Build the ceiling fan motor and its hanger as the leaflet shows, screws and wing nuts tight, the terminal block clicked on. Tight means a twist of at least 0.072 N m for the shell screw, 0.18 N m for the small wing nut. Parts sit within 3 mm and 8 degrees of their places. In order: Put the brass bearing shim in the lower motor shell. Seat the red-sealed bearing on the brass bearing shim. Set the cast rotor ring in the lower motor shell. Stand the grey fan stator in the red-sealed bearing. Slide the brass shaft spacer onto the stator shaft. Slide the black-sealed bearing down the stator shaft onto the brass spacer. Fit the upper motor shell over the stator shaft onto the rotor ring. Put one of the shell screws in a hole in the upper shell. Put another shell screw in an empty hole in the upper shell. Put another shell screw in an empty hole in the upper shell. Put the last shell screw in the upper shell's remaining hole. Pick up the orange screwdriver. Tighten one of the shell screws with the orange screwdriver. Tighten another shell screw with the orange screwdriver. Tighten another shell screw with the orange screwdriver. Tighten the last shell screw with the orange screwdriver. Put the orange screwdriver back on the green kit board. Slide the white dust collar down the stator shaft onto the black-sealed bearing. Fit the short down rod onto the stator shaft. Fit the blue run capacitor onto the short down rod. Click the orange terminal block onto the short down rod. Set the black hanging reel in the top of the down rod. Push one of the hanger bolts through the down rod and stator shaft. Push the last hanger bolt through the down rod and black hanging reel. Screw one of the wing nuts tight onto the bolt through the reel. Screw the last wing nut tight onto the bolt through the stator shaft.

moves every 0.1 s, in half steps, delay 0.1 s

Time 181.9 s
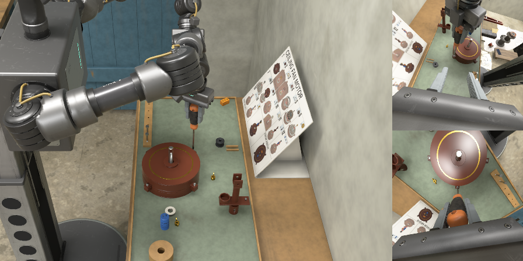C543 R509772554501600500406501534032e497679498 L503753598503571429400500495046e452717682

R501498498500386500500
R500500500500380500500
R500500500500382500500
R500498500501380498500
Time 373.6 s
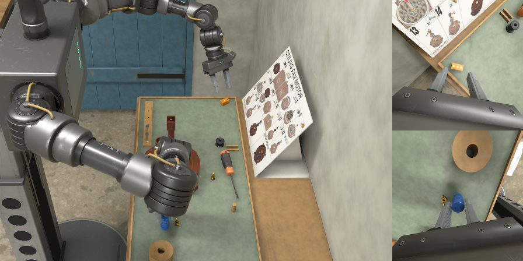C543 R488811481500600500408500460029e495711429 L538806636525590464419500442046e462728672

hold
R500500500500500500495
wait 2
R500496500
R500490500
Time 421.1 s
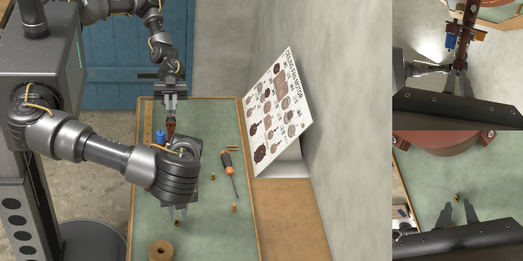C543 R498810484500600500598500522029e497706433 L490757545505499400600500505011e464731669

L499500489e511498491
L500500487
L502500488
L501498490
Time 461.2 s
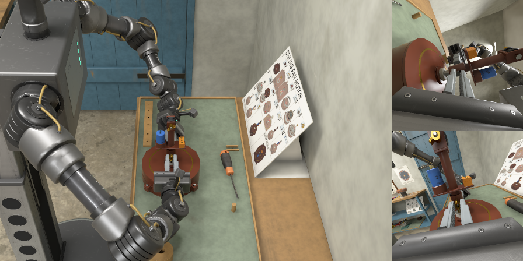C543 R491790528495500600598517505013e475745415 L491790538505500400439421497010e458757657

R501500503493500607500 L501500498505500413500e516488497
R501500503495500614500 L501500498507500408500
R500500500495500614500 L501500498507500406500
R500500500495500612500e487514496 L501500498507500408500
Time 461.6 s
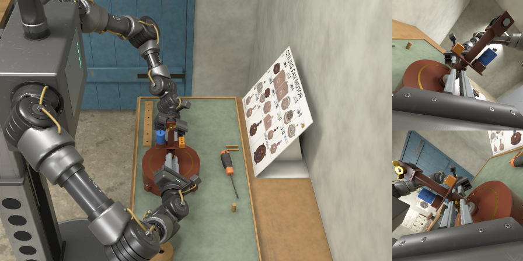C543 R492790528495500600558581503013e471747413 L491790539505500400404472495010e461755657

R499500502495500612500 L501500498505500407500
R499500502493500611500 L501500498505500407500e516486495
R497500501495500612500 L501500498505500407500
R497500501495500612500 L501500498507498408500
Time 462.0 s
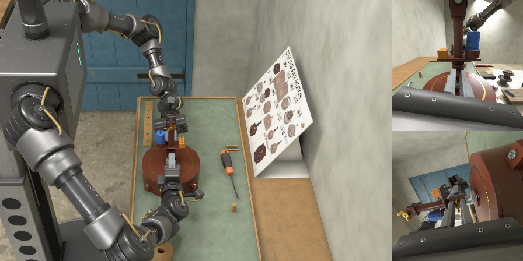C543 R492790528496500600480598499013e468750412 L491790538505499400408539495010e464753656

R497500501495498612500 L501502498507498408500
R497500501495498612500e490512499 L501500498507500408500e517486493
R497500501493500611500 L502500501506500409500
R497500501493500611500 L503500499506500409500
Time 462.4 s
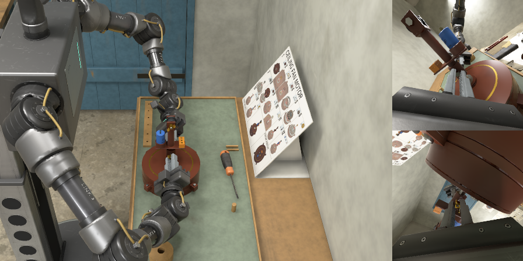C543 R491790528495500600414552496013e465753412 L491790538505500400453588498010e466750655

R497500501493500611500 L501502498506500409500e517488493
R497498501495500614500 L501500498505498407500
R497498501495500612500e491510501 L501500498505498407500
R497498503495498612500 L500500500507500408500
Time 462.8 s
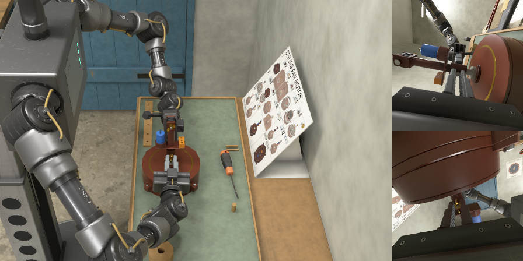C543 R491790528496500600404472496013e462756411 L491790538505499400518598500010e469748654

R497498503495498612500 L500500500507500408500e518484491
R497498501493500611500 L501502498506500409500
R497498501493500613500 L501500498505500407500
R499498502495500612500 L501500498507500408500
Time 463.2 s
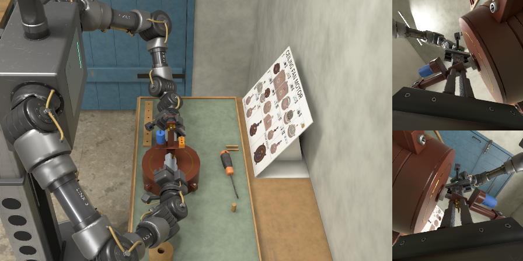C543 R491790528495501600456410499013e459759411 L491790538505499400576565503010e472746652

R499498502494500609500e492512504 L500500500506500409500e503496499
R499498502495498599500 L501500498506500418500
R499498502495500587500 L500500500504500430500
R499498502498500552500 L500500500503500459500
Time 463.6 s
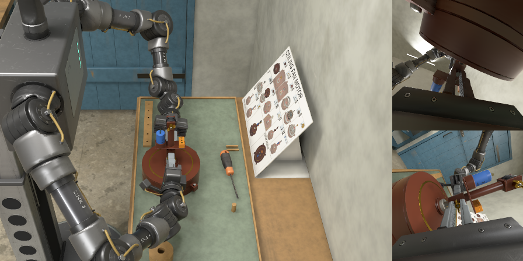C543 R491790529495501600530405502013e457761412 L491790538505500400600507505010e473745652

L501500498
L501500498501500498500
hold
hold
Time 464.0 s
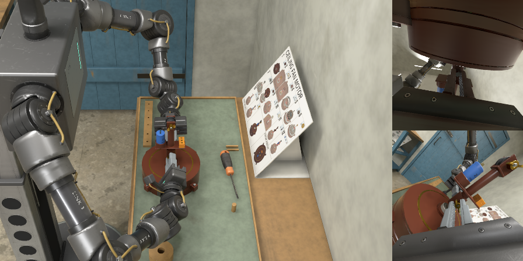C543 R491790529495501600544410503013e457762412 L491790538505500400600495505010e473745652

hold
hold
hold
hold
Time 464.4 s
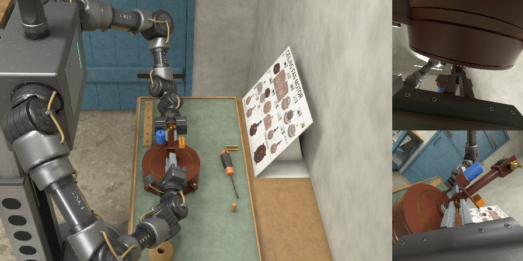C543 R491790529495501600544410503013e457762412 L491790538505500400600495505010e473745652

hold
hold
hold
hold
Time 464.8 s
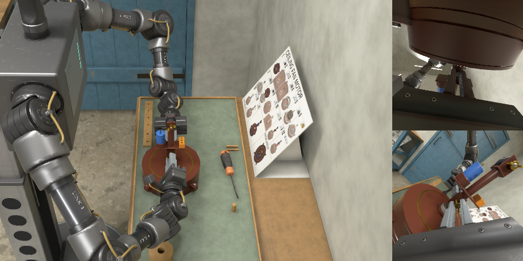C543 R491790529495501600544410503013e457762412 L491790538505500400600495505010e473745652

R499500502500500500521
hold
hold
R500500500
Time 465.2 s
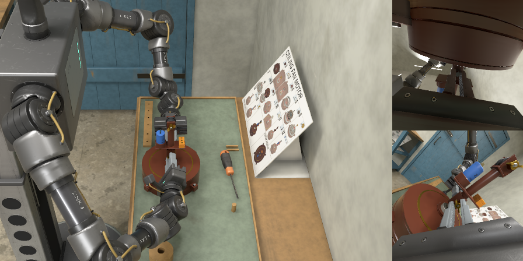C543 R491790529495501600544410503029e457762412 L491790538505500400600495505010e473745652

hold
R501500498502500480500 L500500500498500518500
R503500499503500444500 L500500500498500546500
R503502499504500415500e515484499 L500500500497500568500
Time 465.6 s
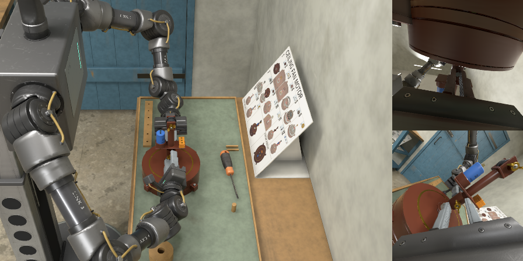C543 R491790529495500600534406502034e457761412 L491790538505500400600505505010e472745652

R500502500505500399500 L500498500494498582500
R500500500506500391500 L500500500495498589500
R500500500507500389500 L500500500495500593500
R501500498507500389500e515484499 L500500500495500593500
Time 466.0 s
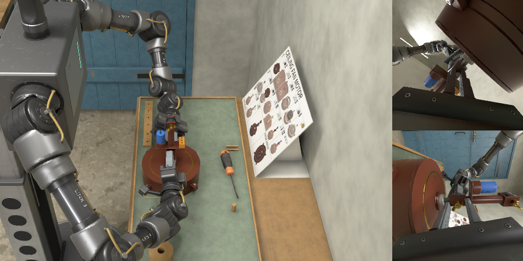C543 R491790529495500600461408498034e460758411 L491790538505500400579561504010e469748654

R501500498507500389500 L500500500496500591500
R500500500507500389500 L500500500494500591500
R499500502505500386500 L502500501493500592500
R500500500507500389500e516484501 L502500501496498591500e490508505
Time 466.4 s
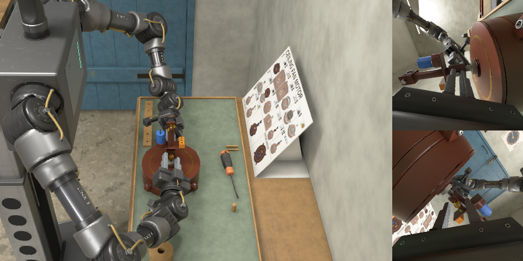C543 R491790529495500600406466495034e463756411 L491790538505500400523597501010e466751655

R500498500507500387500 L500500500495500593500
R500500500507500389500 L500500500495500593500
R500500500507500389500 L502500501496500591500
R500500500507500389500e516486503 L500500500496500591500e491508503
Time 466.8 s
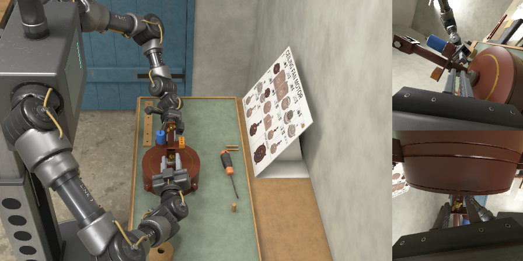C543 R491790529495500600412546495034e466753412 L491790538505500400456590498010e463753656

R500500500507502389500 L500500500496498591500
R500500500507502389500 L502500501496500591500
R500500500507500387500 L500502500495500593500
R500500500507500389500e519484506 L500502500494500591500e489510501
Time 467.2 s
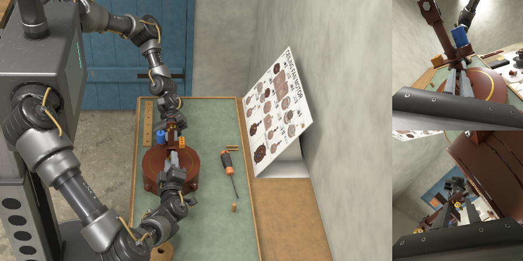C543 R491790529495500600475597499034e468750412 L491790538505500400410543496010e460756657

R500500500507500389500 L500502500494500591500
R500500500507500389500 L500502500496500591500
R500500500507500389500 L500502500496500591500
R500498500507500387500 L500502500495500593500e489510501
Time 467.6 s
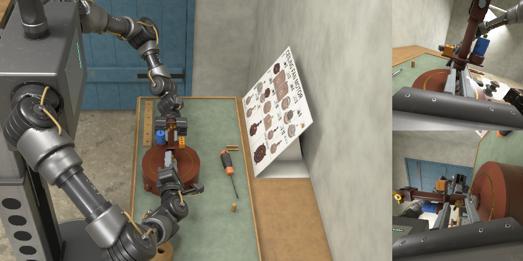C543 R491790528495500600554584503034e472747413 L491790538505500400403477495010e458758657

R499500502506500391500 L500500500496500591500
R502500501507500395500e520484511 L500500500497500587500
R500500500505500405500 L500500500496500578500
R500500500504500436500 L500500500497500554500
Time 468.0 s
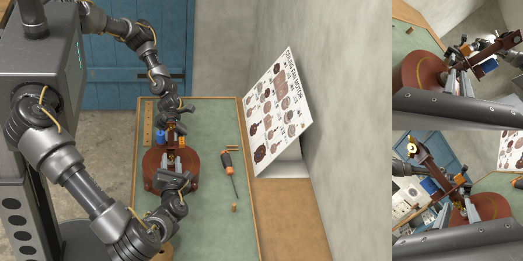C543 R491790528495500600598520505034e475744415 L491790538505500400437422497010e455760657

R497500501503500472500 L500500500499500523500
hold
L500500500500500500500
hold
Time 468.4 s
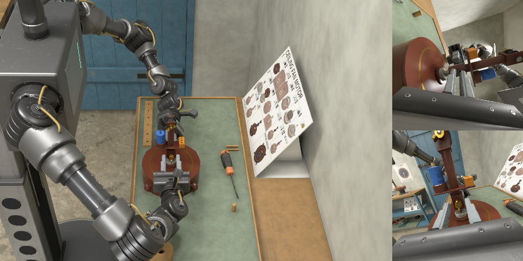C543 R491790529495499600600500505034e476744416 L491790538505500400451413497010e455761657

R500500500500500500465
hold
hold
hold
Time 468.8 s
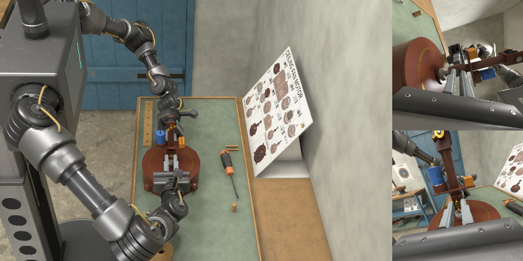C543 R491790529495499600600500505014e476744416 L491790538505500400451413497010e455761657

hold
R500500500497500522500 L500500500502500482500
R500500500497500556500 L500500500502500454500
R500500500496500585500 L500500500503500432500e512488502
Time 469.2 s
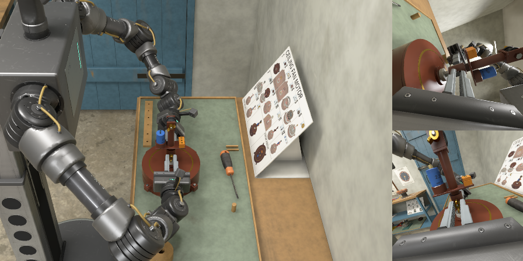C543 R491790529495500600598519505013e475745415 L491790538505500400438422497010e455760657

R500500500495500601500 L500500500506498418500
R500500500492500609500e489508494 L500500500506498409500
R500500500493500611500 L500500500507500408500
R500500500493500611500 L502500501507500408500
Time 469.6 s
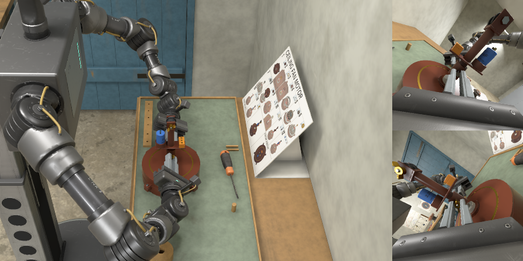C543 R491790529495499600557582503013e472747414 L491790538505500400403474495010e458758657

R500500500493500611500 L502502501506498409500e515486499
R500498500492500611500 L502500501506498409500
R498498499493500611500e489508494 L502500501506498409500
R498498499495500614500 L500500500507500408500
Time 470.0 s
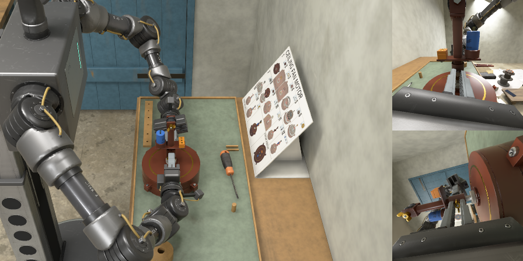C543 R491790529496500600478598499013e469750412 L491790538505500400409540495010e461755657

R498500499495498612500 L500502500507500408500
R498498499495498612500 L500500500505500407500
R498498499493498611500 L500502500506500409500e514486496
R500498500493498611500 L500500500507498408500
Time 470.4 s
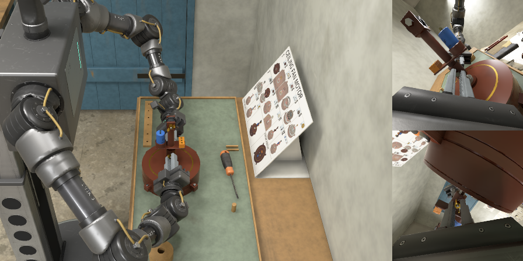C543 R491790529495500600413549496013e465753412 L491790538505499400454589497010e463753656

R500500500493500611500e492510499 L502502501506498409500
R499500502493500613500 L499502502507500408500
R500498500493498611500 L500500500507500408500e518482495
R500498500493498611500 L500500500507500408500
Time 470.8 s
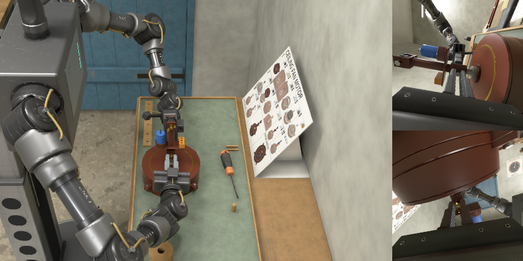C543 R491790529495500600405470495013e463756411 L491790538506499400520598500010e466751655

R500500500493500611500 L500502500507500408500
R498500499493500613500e487514500 L500500500507500408500
R500500500495500614500 L500500500507500408500
R500500500495500614500 L500500500507500408500e518486491
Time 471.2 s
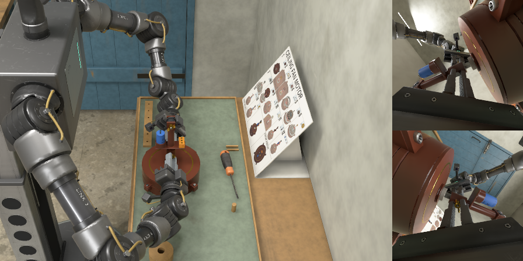C543 R491790529495501600458409498013e460759412 L491790538505500400577563504010e469748654

R500500500493500611500 L500500500504500409500
R500498500494500603500e491508501 L500500500504502415500
R500500500495500593500 L500500500504502423500
R500500500497500566500 L498500499503500446500
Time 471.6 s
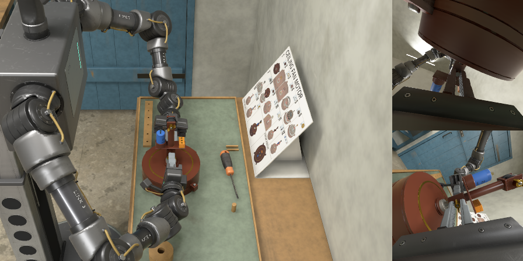C543 R491790529495501600532405502013e458761412 L491790538505500400600506505010e472746652

R500500500499500529500 L498500499502500475500
hold
hold
hold
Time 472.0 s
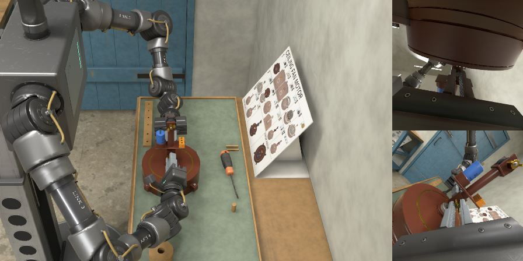C543 R491790529495500600544410503013e457762412 L491790538506500400600495506010e472746652

hold
R500500500500500500521
hold
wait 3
R500500500503500478500 L500500500499500516500
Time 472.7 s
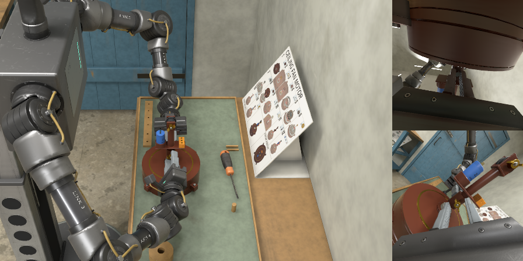C543 R491790529495500600544410503034e457762412 L491790538505500400600495505010e472746652

R500500500503500444500 L500498500497500543500
R500500500504500415500 L499498502496500564500e494504504
R500498500506500397500 L500498500496500577500
R500500500506500391500e516482497 L500500500494500582500
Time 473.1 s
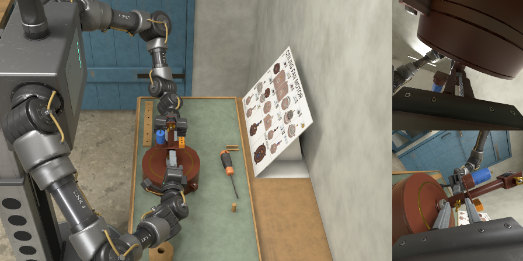C543 R491790529495500600500400500034e459760412 L491790538505500400596529505010e471747653

R500500500507500389500 L500500500496500585500
R500500500507500389500 L500500500496500585500
R498500499507500389500 L502500501496500585500
R500500500507500389500e515484499 L500500500494500584500e490510505
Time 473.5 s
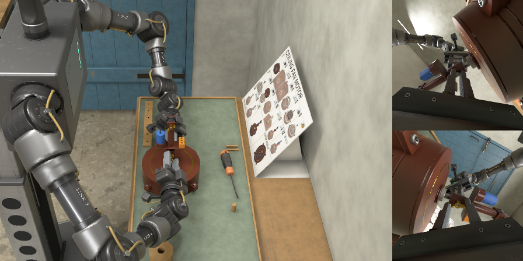C543 R491790529495500600427432496034e461757412 L491790538505500400560580503010e468749655

R500500500507500389500 L500498500494500584500
R500500500507500389500 L500500500496500583500
R500500500507500389500e515484500 L502500501496500585500
R500498500507500389500 L502500501496498585500
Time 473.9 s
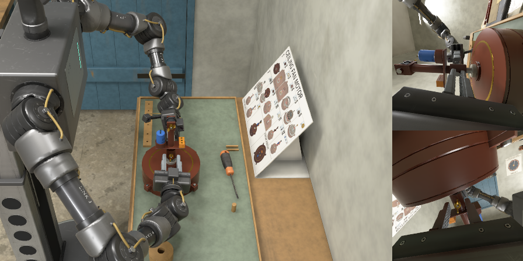C543 R491790529495500600400508495034e465754412 L491790538505500400502600500010e465751656

R500498500507500389500 L500500500496498585500
R500500500506500391500 L500500500494500582500e491508503
R500500500507502389500 L502500501494500584500
R500500500507500387500e517486506 L502500501496500585500
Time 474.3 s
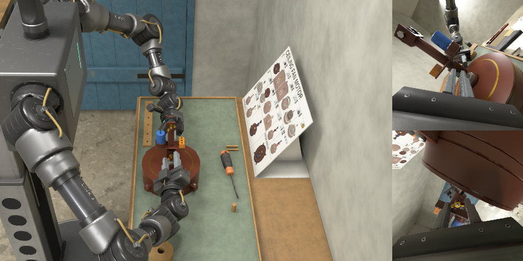C543 R491790529495500600438578497034e467751412 L491790538505500400444582497010e463754656

R500500500507500389500 L500500500496500585500
R500500500507500387500 L500500500496500585500
R499500502507500389500e517486507 L500500500496500585500e491508501
R500500500507500389500 L500500500496500585500
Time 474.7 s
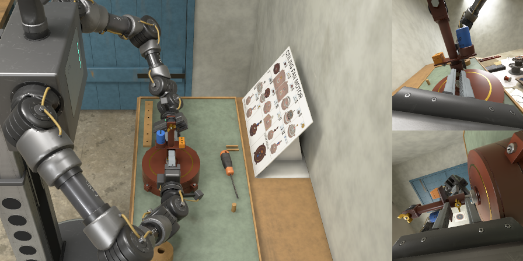C543 R491790529495500600515599501034e471748413 L491790538505500400406534495010e460756657

R500500500507500389500 L500502500496500585500
R500500500507500389500 L500502500494500582500
R500500500507500389500e518486510 L500502500496498583500e491508501
R500500500507500395500 L500502500497500581500
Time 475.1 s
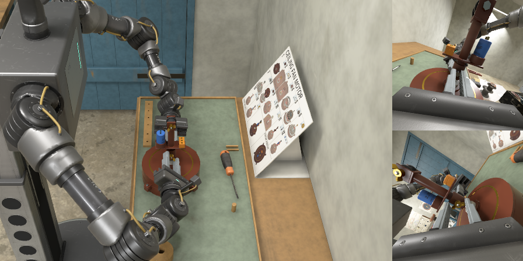C543 R491790529495500600583555504034e474746415 L491790538505500400404472495010e458758657

R500500500507500408500 L500502500496500570500
R500500500504500436500 L500502500497500549500
R500500500501500471500 L500502500499500523500
hold
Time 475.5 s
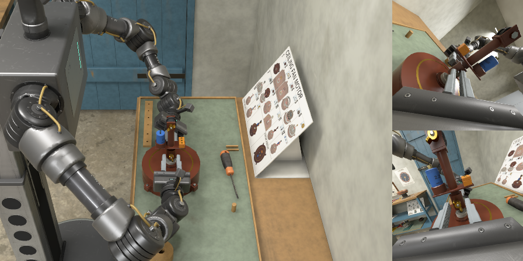C543 R491790529495500600600501505034e476744416 L491790538505499400425434496010e456760657

hold
R500500500500500500465
hold
hold
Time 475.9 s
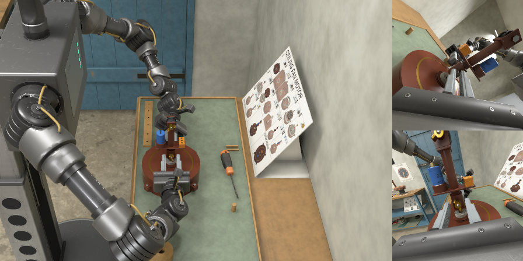C543 R491790529495500600600500505020e476744416 L491790538505499400426433497010e456760657

hold
hold
L500502500503500478500
L500500500505500445500
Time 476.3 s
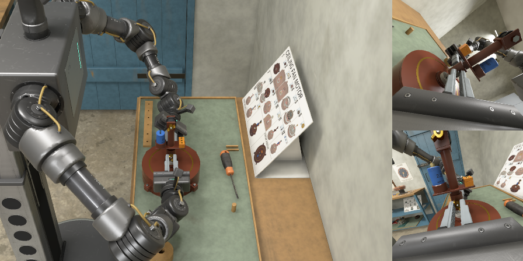C543 R491790529495500600600500505013e476744416 L491790538505499400422437497010e456760657

L500500500506498416500e514486502
L502500501507498399500
L502500501508500391500
L502500501508500391500
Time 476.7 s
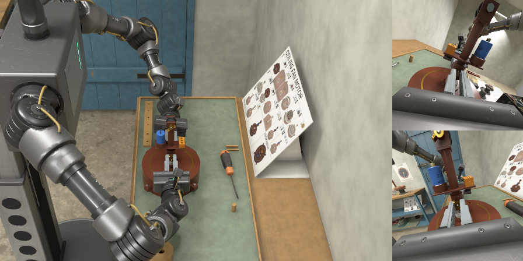C543 R491790529495500600600500505013e476744415 L491790538505500400400502495010e459757657

L500500500507498389500e516484497
L500500500507498389500
R499500502 L502500501506500391500
L502500501507500389500
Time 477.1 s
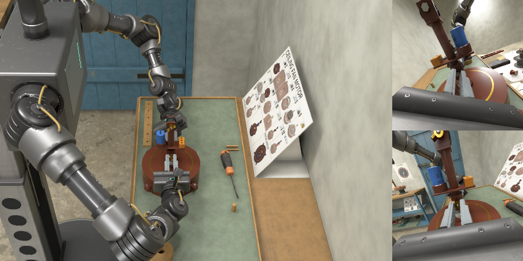C543 R491790529495500600600500505013e476744416 L491790538505500400433574497010e462754656

L500500500507498389500e516486497
L500500500506498391500
L502500501506500391500
L502500501506500391500e517486493
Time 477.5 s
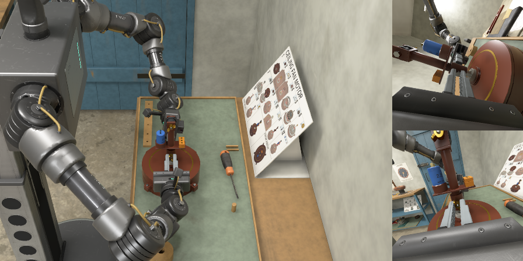C543 R491790529495500600600500505013e476744416 L491790538505500400507600500010e466751656

L500500500507500389500
L500500500506498391500
L500500500506500391500e518486491
L500500500507500389500
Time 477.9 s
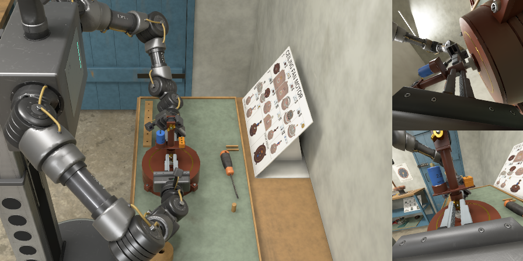C543 R491790529495500600600500505013e476744416 L491790538505500400578563504010e469748654

L500500500506500397500
L500500500505500407500
L500500500504500436500
L500500500502500469500
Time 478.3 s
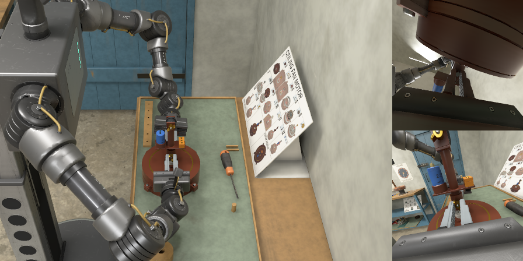C543 R491790529495500600600500505013e476744416 L491790538505500400600503505010e472746653

hold
hold
hold
R500498500498498537500
R500498500496498577500
